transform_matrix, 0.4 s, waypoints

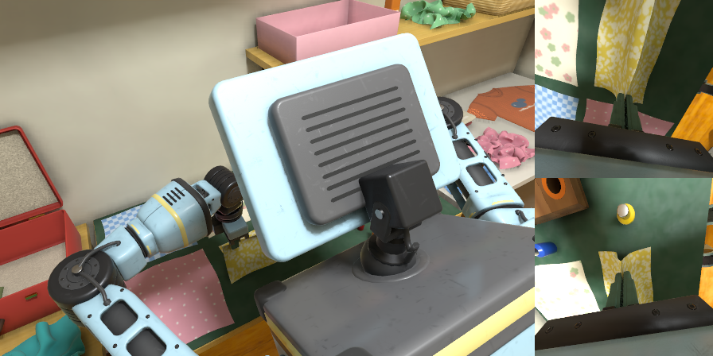R 523 -79 89, 11 1 -99, -99 0 -11, 2. L 522 106 88, 11 -1 -99, -99 0 -11, 2. Base. Camera -55 255 762, 71 -32 -63, -46 -89 -7
right matrix: -0.003 -0.994 0.114 0.523 -1.000 0.003 0.006 -0.079 -0.006 -0.114 -0.994 0.089; gripper: 0.002
left matrix: -0.005 -0.994 0.110 0.522 -1.000 0.005 -0.008 0.106 0.007 -0.110 -0.994 0.088; gripper: 0.002
base: 0.000 0.000 0.000

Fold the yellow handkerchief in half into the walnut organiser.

right matrix: -0.001 -0.970 0.241 0.546 -1.000 0.001 0.002 -0.080 -0.002 -0.241 -0.970 0.123; gripper: 0.000
left matrix: -0.007 -0.972 0.236 0.545 -1.000 0.006 -0.007 0.106 0.005 -0.236 -0.972 0.122; gripper: 0.000
